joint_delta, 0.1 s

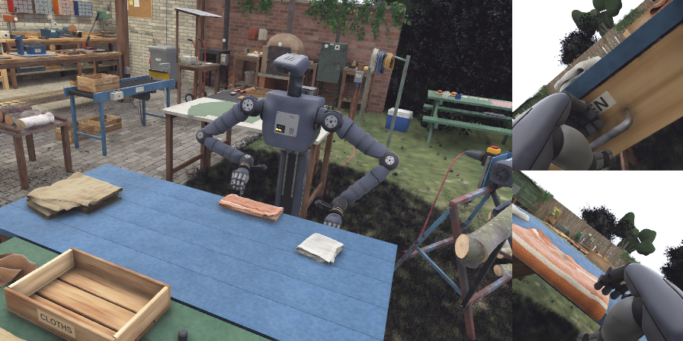R joints 16 53 -83 131 -60 -66 95, 380 -110 820, 64 17 -75, 72 19 67, 65, tips 15 7 125, 21 87 126, 4 87 125, -12 87 122, -27 87 110. L joints 9 69 -75 107 -65 -57 133, 413 341 711, 59 1 -81, -81 -2 -59, 29, tips 15 -24 124, 21 -69 125, 4 -67 125, -12 -70 122, -28 -72 109. Torso joints 671. Base. Camera 1913 584 1621, -86 -35 -38, -41 91 9

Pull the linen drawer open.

R500500500499501500500501t500500500i500500500m500500500l500502499 L502497501494500504501502t500500500i500501500m500497501r500500500l500500500 B500500500
